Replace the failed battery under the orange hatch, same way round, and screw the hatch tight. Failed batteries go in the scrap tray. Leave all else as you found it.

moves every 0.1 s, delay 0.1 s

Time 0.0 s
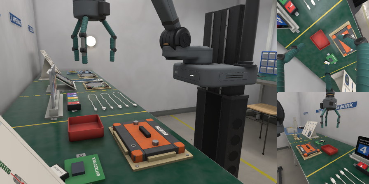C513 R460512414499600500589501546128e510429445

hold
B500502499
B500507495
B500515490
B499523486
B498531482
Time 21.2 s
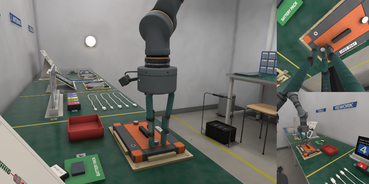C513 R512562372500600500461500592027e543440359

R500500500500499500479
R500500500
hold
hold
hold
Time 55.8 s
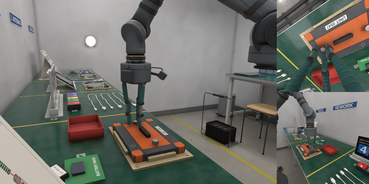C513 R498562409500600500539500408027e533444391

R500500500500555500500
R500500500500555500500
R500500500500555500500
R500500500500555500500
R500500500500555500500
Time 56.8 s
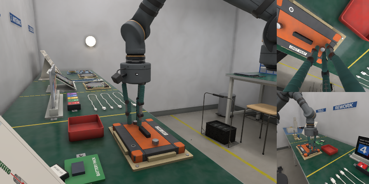C513 R498562409500600500401500513027e534447386

R500500501501555500500
R500500500501555500500
R500500499500555501500
R500500500500555501500
R500500500500551500500
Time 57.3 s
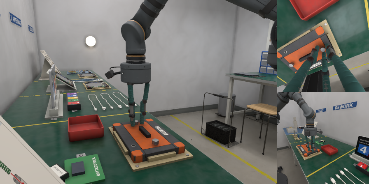C513 R498562409500600500462500592027e535449384

R500500500500531500500
R500500500500511500500
hold
R500500500500500500479
hold
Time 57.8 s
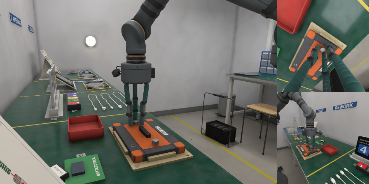C513 R498562409500600500489500599026e535450384

hold
hold
hold
hold
hold
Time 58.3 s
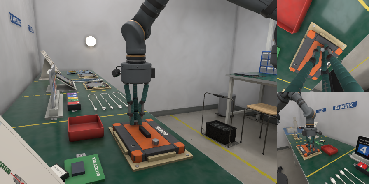C513 R498562409500600500489500599016e535450384

hold
R500500501500496500500
R500500501500476500500
R500500500501456500500
R500500500501447500500
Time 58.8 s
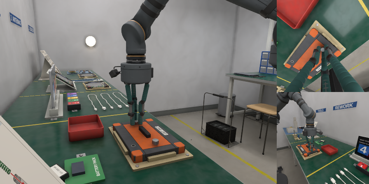C513 R498562409500600500456500590016e535449384

R500500500500445499500
R500500501500445499500
R500500501500445500500
R500500500500445500500
R500500500500444500500
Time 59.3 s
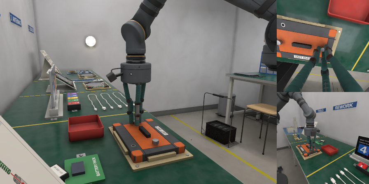C513 R498562409500600500400500508016e534447386

R500500500500444500500
R500500500500445500500
R500500500500445500500
R500500500500445500500
R500500500500445500500
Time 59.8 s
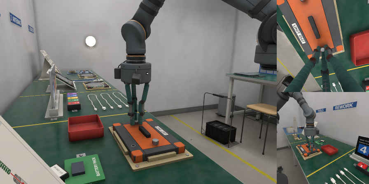C513 R498562409500600500444500417016e533445389

R500500500501444500500
R500500500501444500500e499500501
R500500500500445500500
R500500500500445500500
R500500500500445499500
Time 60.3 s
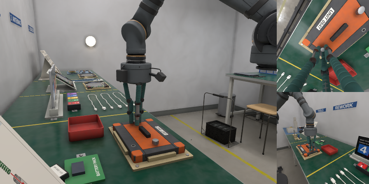C513 R498562409500600500543500410016e533444391

R500500500500444499500
R500500500500445500500
R500500500500445500500
R500500500501444500500
R500500500501444500500
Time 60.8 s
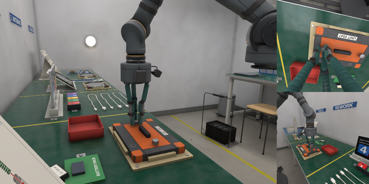C513 R498562409500600500600500493016e533443393

R500500500500448500500
R500500500500469500500
R500500500500490500500
hold
R500500500500500500500
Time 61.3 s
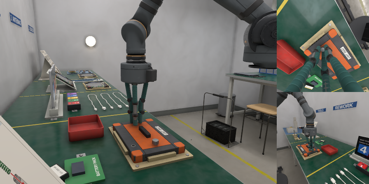C513 R498562409500600500591500541016e533443395

R500500500500500500511
hold
hold
hold
R500500500500504500500
R500500500500523500500
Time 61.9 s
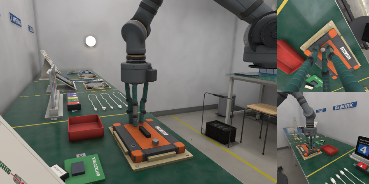C513 R498562409500600500591500541027e533443395

R500500500500544500500
R500500500500553500500
R500500500500555500500
R500500500500555500500
R500500500500555500500e499503492
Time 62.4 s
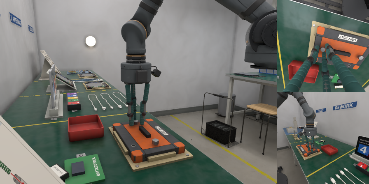C513 R498562409500600500590500457027e533443393

R500501500500555500500
R500501500500555500500
R500500501500555500500
R500499501500555500500
R500500500500555500500
